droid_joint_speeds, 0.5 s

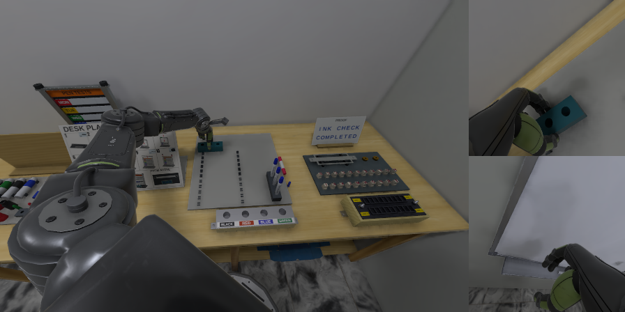R joints 95 69 -61 66 41 -104 56, 458 -657 415, -1 -1 -100, 23 -97 1, 46, tips 15 16 124, 24 77 126, 7 77 126, -10 40 66, -22 39 60. L joints 68 58 -93 62 67 -49 55, 539 509 42, -16 -12 -98, -77 -61 20, 36, tips 16 -21 124, 23 -72 126, 6 -72 125, -10 -40 59, -21 -41 54. Torso joints 465. Base. Head 34 48. Camera 88 44 653, 55 38 -74, 56 -83 0

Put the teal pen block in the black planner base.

[-0.02, 0.01, 0.00, 0.02, 0.01, 0.01, 0.01, 0.52, 0.000, 0.000, 0.000, 0.000, 0.000, 0.000, 0.000, 0.000, 0.000, 0.000, 0.000, 0.000, 0.000, 0.000, 0.000, 0.26, 0.17, 0.04, 0.27, 0.01, -0.30, -0.01, 0.79, 0.000, 0.000, 0.000, 0.000, 0.000, 0.000, 0.000, 0.000, 0.000, -0.002, -0.004, -0.005, -0.001, -0.002, -0.005, 0.006, 0.000, 0.000, 0.000, 0.00, 0.00]
